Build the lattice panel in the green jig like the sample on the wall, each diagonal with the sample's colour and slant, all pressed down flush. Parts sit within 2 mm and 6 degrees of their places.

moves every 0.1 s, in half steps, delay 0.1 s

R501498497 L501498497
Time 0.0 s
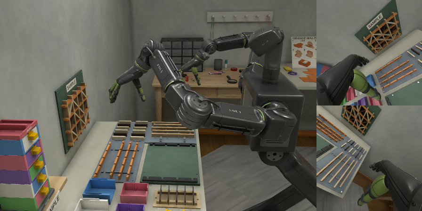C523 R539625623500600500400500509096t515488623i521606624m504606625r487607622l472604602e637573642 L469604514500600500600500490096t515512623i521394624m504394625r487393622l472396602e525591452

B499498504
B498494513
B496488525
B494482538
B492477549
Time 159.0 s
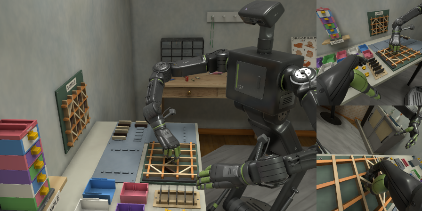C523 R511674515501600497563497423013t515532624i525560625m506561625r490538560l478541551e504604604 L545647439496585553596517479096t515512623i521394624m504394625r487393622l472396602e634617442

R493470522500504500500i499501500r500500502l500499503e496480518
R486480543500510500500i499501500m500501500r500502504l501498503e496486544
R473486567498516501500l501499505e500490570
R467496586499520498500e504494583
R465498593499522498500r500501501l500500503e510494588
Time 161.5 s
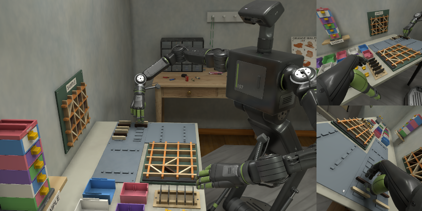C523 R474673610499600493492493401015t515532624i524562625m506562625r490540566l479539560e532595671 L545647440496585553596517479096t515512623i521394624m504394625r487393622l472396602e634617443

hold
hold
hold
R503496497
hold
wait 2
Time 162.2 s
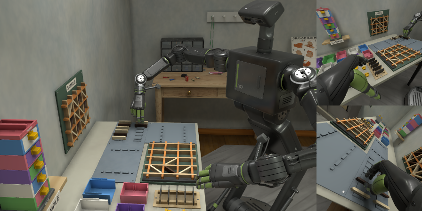C523 R474672610498600493491493401015t515532624i524562625m506562625r490540566l479539560e532595671 L545647440496585553596517479096t515512623i521394624m504394625r487393622l472396602e634617443

R502508499
R503518501
R503520501
R502518499
R502512499
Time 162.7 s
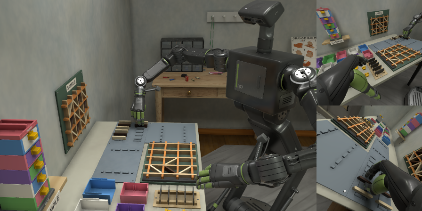C523 R474676610498600493492493401015t515532624i524562625m506562625r490540566l479539560e531595670 L545647440496585553596517479096t515512623i521394624m504394625r487393622l472396602e634617443

R503506501
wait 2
R502498499
hold
Rt500504500i500495500m500495500
hold
Rt500504500i500495500m500495500
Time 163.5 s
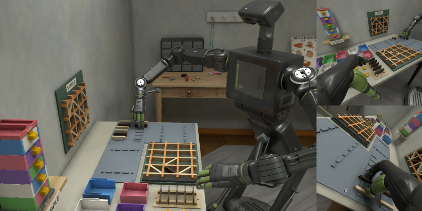C523 R474678610498600493491493401014t515533624i524561625m506561625r490540566l479539560e531596670 L545647440496585553596517479096t515512623i521394624m504394625r487393622l472396602e634617443

Rt500504500i500495500m500495500
Rt500504500i500495500m500495500
Rt500502499i500499499m500499499
Rt501509497i499497498m499497498r500500499l500500498
Rt502516494i498494497m499494496r500500497
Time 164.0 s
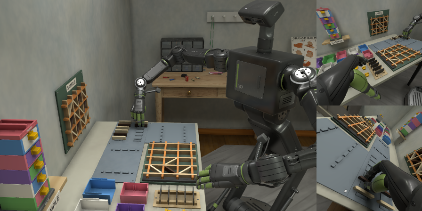C523 R474678610498600493492493401005t515535625i524556626m507556626r490540566l479539560e531596670 L545647440496585553596517479096t515512623i521394624m504394625r487393622l472396602e634617443

Rt502517494i498492497m499492496l501500497
Rr500500497
Rr500500497l501501498
Rl500500498
Rr499500497l500500498
Rr499497500l500500498
Rr500498500
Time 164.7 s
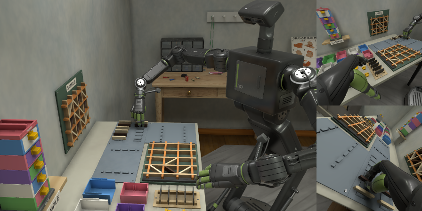C523 R474678610498600493492493401003t515538624i524556625m506556625r490540560l479540554e531596670 L545647440496585553596517479096t515512623i521394624m504394625r487393622l472396602e634617443

Rr500498501
Rr500498501
hold
Rr500498501
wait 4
R502488499
R502478499
R503468501
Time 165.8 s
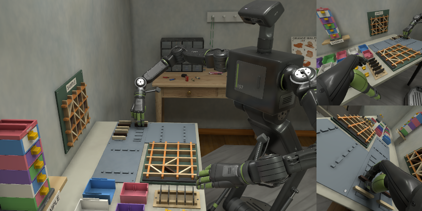C523 R474677610498600493491493401003t515538624i524556625m506556625r490535562l479540553e531596670 L545647440496585553596517479096t515512623i521394624m504394625r487393622l472396602e634617443

R504462499
R512462481500504500500
R523468458500510500500
R538480433500516500500
R548492415501520502500
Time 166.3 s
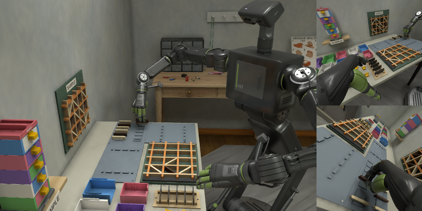C523 R476669606498600493488493401003t515538624i524556625m506556625r490535562l479540553e534594673 L545647440496585553596517479096t515512623i521394624m504394625r487393622l472396602e634617443

R554496407501522502500
R553496405501522502500
R551498410501520502500
R550498414501520502500e461504467
R550498414501522502500
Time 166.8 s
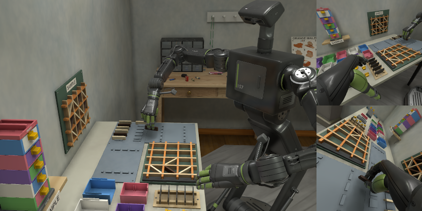C523 R491668579495600495468494405003t515538624i524556625m506556625r490535562l479540553e530595670 L545647440496585553596517479096t515512623i521394624m504394625r487393622l472396602e634617443

R548496413501522502500
R549500410501522502500
R548496409501524502500
R549496406501524502500
R551496405501524502500e446532390
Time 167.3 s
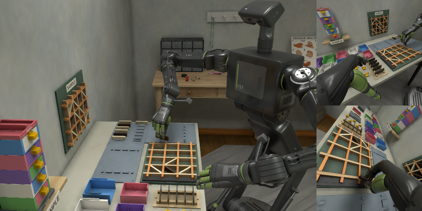C523 R504668554493600498450495414003t515538624i524556625m506556625r490535562l479540553e517600653 L545647440496585553596517479096t515512623i521394624m504394625r487393622l472396602e634617443

R552498407501524502500e454530376
R553498409501522502500e466532370
R552498407501522502500e479536363
R550498408501522502500e491532361
R547498417501520502500e503524372
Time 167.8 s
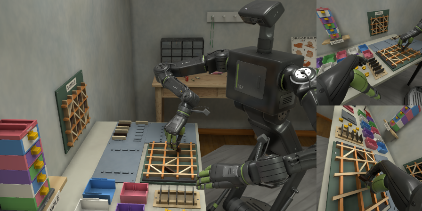C523 R517668528492600500433495426003t515538624i524556625m506556625r490535562l479540553e506609620 L545647440497585553596517479096t515512623i521394624m504394625r487393622l472396602e634617443

R543500430501516502500e512520392
R531504449501512502500
R518510468501508502500
R510508486
hold
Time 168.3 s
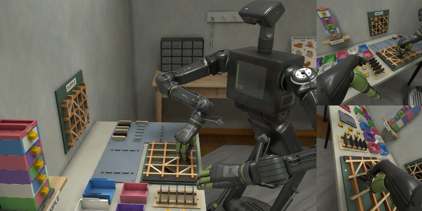C523 R526670513491600502424495435003t515538624i524556625m506556625r490535562l479540553e508615594 L545647439496585553596517479096t515512623i521394624m504394625r487393622l472396602e634617442

hold
hold
hold
R499500503
R498500505
hold
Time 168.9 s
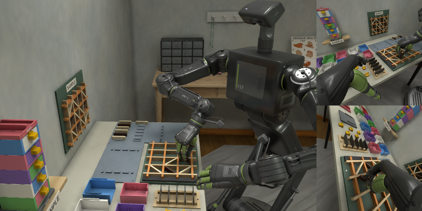C523 R526670513491600502424495435003t515538624i524556625m506556625r490535562l479540553e508615593 L545647439496585553596517479096t515512623i521394624m504394625r487393622l472396602e634617442

hold
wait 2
R501504502501500497500
R501508502502500495500
R502508499503500497500
hold
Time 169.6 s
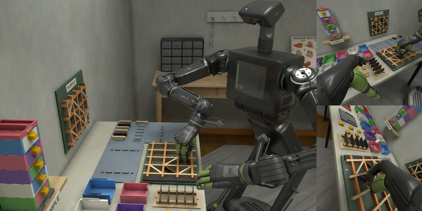C523 R526671513492600503424496435003t515538624i524556625m506556625r490535562l479540553e508616594 L545647439496585553596517479096t515512623i521394624m504394625r487393622l472396602e634617442

R503502501
R504500501
R504500499
R500502500497500499500
R499506503494500496500
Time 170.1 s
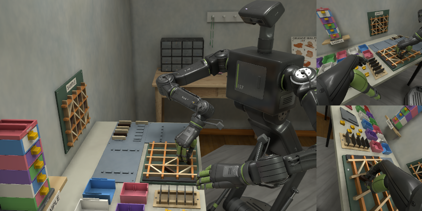C523 R526672512493600504424498435003t515538624i524556625m506556625r490535562l479540553e509616593 L545647439496585553596517479096t515512623i521394624m504394625r487393622l472396602e634617442

R498508507494500494500
R498508507494500496500
R499510504495500498500
R501510504497500497500
R501510502
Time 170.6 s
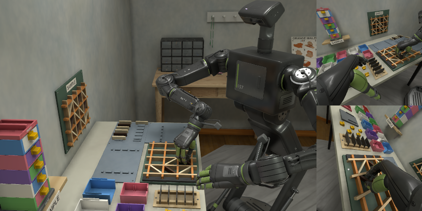C523 R526675513497600499424497435003t515538624i523556625m506556625r490535562l479540553e509618596 L545647440496585553596517479096t515512623i521394624m504394625r487393622l472396602e634617442

R501508502
R501504502
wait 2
Rt501509497i499496498m500496498r500500501
Rt500501500i500499500m500499500r500500501
R501496502t500498500i500502500m500502500r500500499
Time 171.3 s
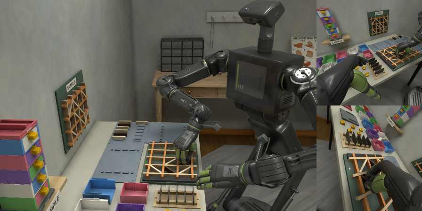C523 R526677512498600499424498435003t515537624i523556625m506556625r490535562l479540553e509619597 L545647439496585553596517479096t515512623i521394624m504394625r487393622l472396602e634617442

R501492502t500496500i500504500m500504500r500500499
R501486502i500504500m500504500
R501480502e495484498
R501470504i500502500m500502500r500501501l500500501
R498464507500498500500t500499500r500502502l500500502
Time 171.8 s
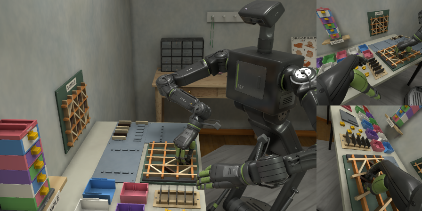C523 R526674512498600499424498435012t515533624i524560625m506560625r490535561l479540553e508618597 L545647439496585553596517479096t515512623i521394624m504394625r487393622l472396602e634617442

R491470522500496500500i500501500m500501500r500503502
R481480543498492501500t500499500r500502501l500500502
R467490569498486501500
R459496587500482500500r500501501l500500502e492474613
R455498595500482500500e501468623
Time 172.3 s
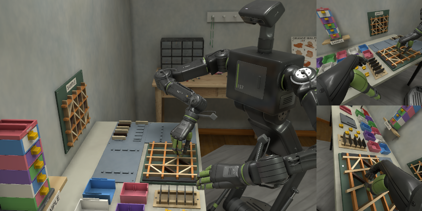C523 R522668521497600498428497430014t515532624i524562625m506562625r490538564l479540556e506613608 L545647439496585553596517479096t515512623i521394624m504394625r487393622l472396602e634617443

R455498595498480501500r500501501l500500502e514468629
R457498594498480501500r500501501l500500502e525466625
R457498594499482498500
R457498594499482498500r500501501l500499501
R455498595498480501500
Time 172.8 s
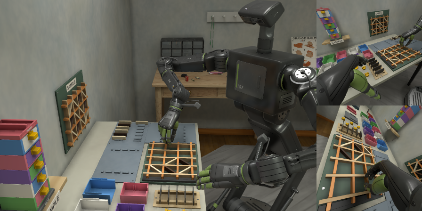C523 R510668546497600497442496418014t515532624i524562625m506562625r490539565l479540559e511604642 L545647440496585553596517479096t515512623i521394624m504394625r487393622l472396602e634617443

R455498595498480501500
R455500595500480500500
R456500592500480500500
R456500592500480500500
R457498594499480503500
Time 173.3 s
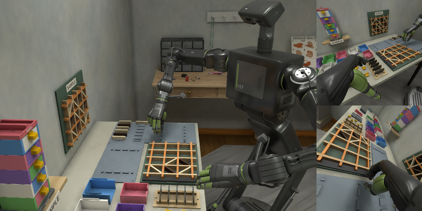C523 R497668572498600495458495409014t515532624i524562625m506562625r490540566l478539559e526596666 L545647440496585553596517479096t515512623i521394624m504394625r487393622l472396602e634617443

R457498594499480503500
R456498592500480500500
R458500591500480500500
R458500591498480501500
R458502589498480501500
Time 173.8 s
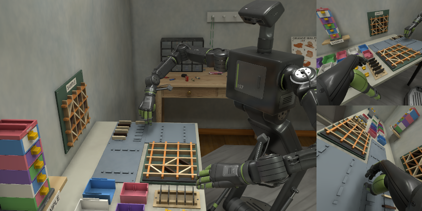C523 R485668597498600494475494403014t515532624i524562625m506562625r490540566l478539559e537593675 L545647440496585553596517479096t515512623i521394624m504394625r487393622l472396602e634617443

R462508579498480501500
R470512566498484501500
R480514545501488502500
R489514527
R496508514
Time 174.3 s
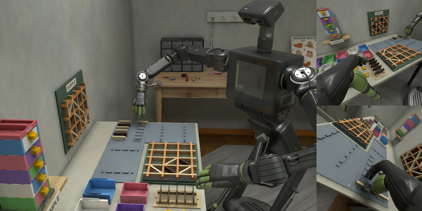C523 R476671616498600492489492401014t515532624i524562625m506562625r490540566l478539559e536594674 L545647440496585553596517479096t515512623i521394624m504394625r487393622l472396602e634617443

R499500504500498500500
hold
hold
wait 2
R504498499
R506496498
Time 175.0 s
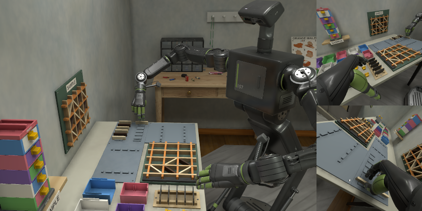C523 R474673619498600492491492401014t515532624i524562625m506562625r490540566l478539559e536594674 L545647440496585553596517479096t515512623i521394624m504394625r487393622l472396602e634617443

R504496499
hold
R502498499
hold
R502504499
R502512499
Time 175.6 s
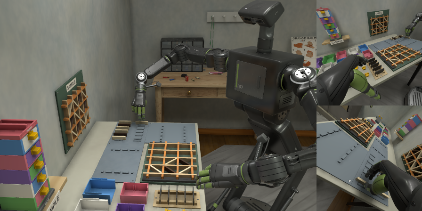C523 R475672619498600492491492401014t515532624i524562625m506562625r490540566l478539559e536594674 L545647440496585553596517479096t515512623i521394624m504394625r487393622l472396602e634617443

R503518501
R503520501
R502516499
R502510499
hold
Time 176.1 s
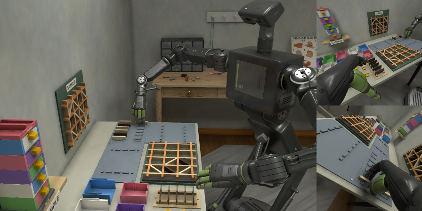C523 R475677619498600492491492401014t515532624i524562625m506562625r490540566l478539559e534595673 L545647440496585553596517479096t515512623i521394624m504394625r487393622l472396602e634617443

hold
hold
Rt500504500i500496500m500495500
R502498499
Rt500504500i500495500m500495500
Rt500504500i500495500m500495500
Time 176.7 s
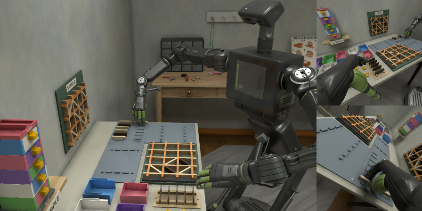C523 R475678618498600492491492401008t515535624i524558625m506557625r490540566l478539559e534595672 L545647440496585553596517479096t515512623i521394624m504394625r487393622l472396602e634617443

Rt500499500i500495500m500497500
Rt501503499i500499499m500498499
Rt501510496i499497498m500496497r500501498l500501498
Rt502517494i498495497m500494496r500500497l501500497
Rt502517494i498493497m500493496l501501497
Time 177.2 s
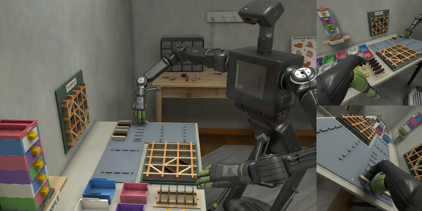C523 R475678618498600492491492401004t515536624i524556625m506555625r490541565l478539558e534595672 L545647440496585553596517479096t515512623i521394624m504394625r487393622l472396602e634617443

Rr500500497l501501498
Rr500500497l500500498
Rl500500498
Rr499500497l500500498
Rr499498500
hold
Rr500498501
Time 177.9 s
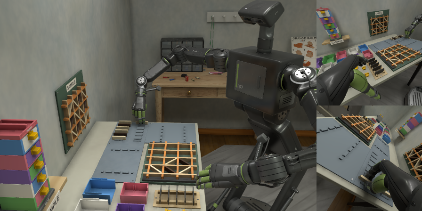C523 R475678618498600492491492401003t515537624i523556625m507555625r490538560l479540554e534595672 L545647440496585553596517479096t515512623i521394624m504394625r487393622l472396602e634617443

Rr500498501
hold
Rr500498501
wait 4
R503488501
R503478501
R502468499
R502462495
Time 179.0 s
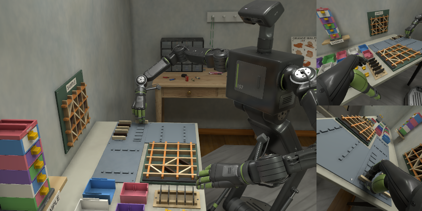C523 R475676619498600493491492401003t515537624i523556625m507555625r490535562l479540554e535595673 L545647440497585553596517479096t515512623i521394624m504394625r487393622l472396602e634617443

R507462478500496500500
R512468457500490500500
R516480431501484502500
R521492410501482502500
R522496401499480503500
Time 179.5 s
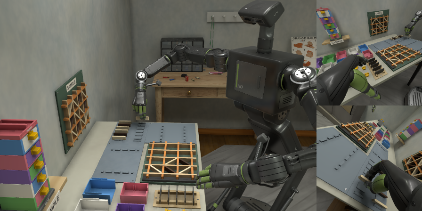C523 R477668610498600493498493400003t515537624i523556625m507555625r490535562l479540554e534594673 L545647440496585553596517479096t515512623i521394624m504394625r487393622l472396602e634617443

R524498400498478501500
R525498402498480501500
R523498403499480503500e455506452
R523498403499480503500
R523496403499478503500
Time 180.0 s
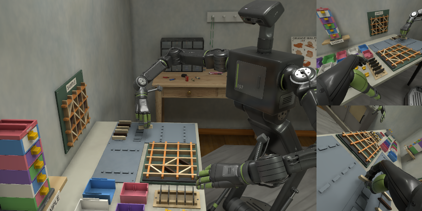C523 R482668582498600492518492402003t515537624i523556625m507555625r490535562l479540554e523597662 L545647440497585553596517479096t515512623i521394624m504394625r487393622l472396602e634617443

R523498403501478502500
R523498403501480502500
R522496401499480503500e460506423
R523498403499480503500e465506421
R523496403499480503500e470510415
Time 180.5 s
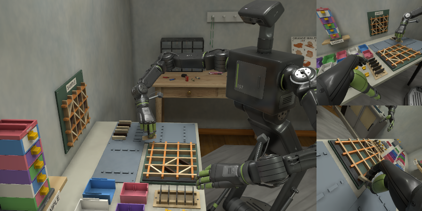C523 R488668555498600491537493407003t515537624i523556625m507555625r490535562l479540554e511600643 L545647440497585553596517479096t515512623i521394624m504394625r487393622l472396602e634617443

R523498405499478503500e475512411
R521498403499478503500e480510407
R521498405499480503500e485510405
R519498417499482503500e491510410
R518500430498486501500e496506423
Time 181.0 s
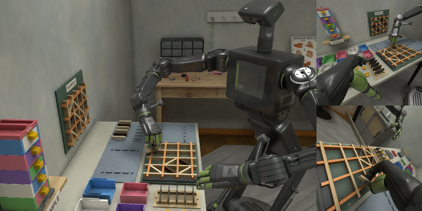C523 R493668528498600491555493417003t515537624i523556625m507555625r490535562l479540554e504602619 L545647440497585553596517479096t515512623i521394624m504394625r487393622l472396602e634617443

R512504451498490501500e501510444
R507508472499494503500
R503506490
hold
hold
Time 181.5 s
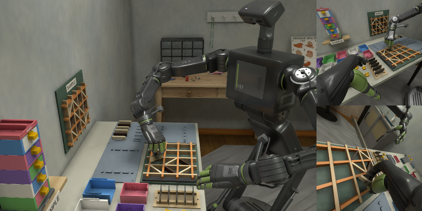C523 R496670516498599490562493422003t515537624i523556625m507555625r490535562l479540554e504604606 L545647439496585553596517479096t515512623i521394624m504394625r487393622l472396602e634617442

R501498502
hold
R501498502500498500500
R501502504500494500500
R501508504500492500500
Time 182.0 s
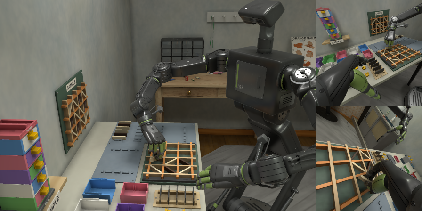C523 R496670516498599490563493422003t515537624i523556625m507555625r490535562l479540554e504604606 L545647439496585553596517479096t515512623i521394624m504394625r487393622l472396602e634617443

R501508502500492500500
R503504501
R501502504
R505500507
R505500507
